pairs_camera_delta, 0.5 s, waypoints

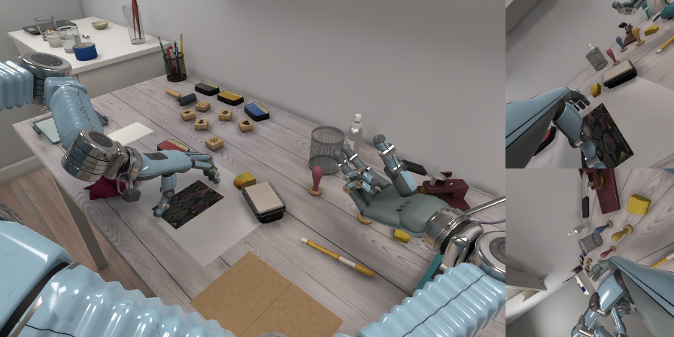R 176 -31 543, -57 -82 -2, -14 7 99, 108, tips 16 23 126, 26 155 127, 7 155 127, -9 63 72, -20 61 63. L -146 60 748, 2 80 60, -69 44 -57, 108, tips 16 -11 121, 25 -166 121, 7 -166 121, -12 -167 116, -28 -164 95. Camera 1268, -3 -80 -60

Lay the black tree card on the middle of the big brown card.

R: position x=+0 y=+0 z=+0 thumb thumb_x=+0 thumb_y=+1 thumb_z=+0 index index_x=+0 index_y=-1 index_z=+0 middle middle_x=+0 middle_y=+1 middle_z=+0 ring ring_x=+0 ring_y=+0 ring_z=+0 little little_x=+1 little_y=+0 little_z=+0 | L: position x=-1 y=+4 z=+2 rotation rx=+0.0 ry=+0.0 rz=+0.0 thumb thumb_x=+0 thumb_y=+1 thumb_z=-1 index index_x=+0 index_y=+0 index_z=+0 middle middle_x=+0 middle_y=-1 middle_z=+0 ring ring_x=+0 ring_y=+0 ring_z=+0 little little_x=+0 little_y=-1 little_z=-1
